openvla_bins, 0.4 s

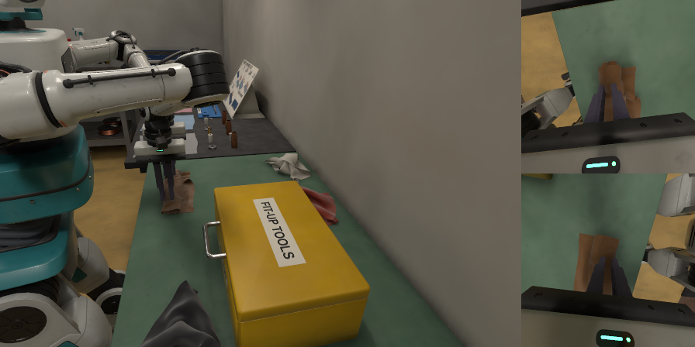R -276 63 889, -2 89 45, -97 9 -22, 14. L -309 -7 1024, -3 88 47, 97 -9 22, 14. Base. Camera 511, 3 -89 -46

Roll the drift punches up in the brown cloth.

130 129 129 128 128 128 28 131 129 129 128 128 128 29 128 128 128
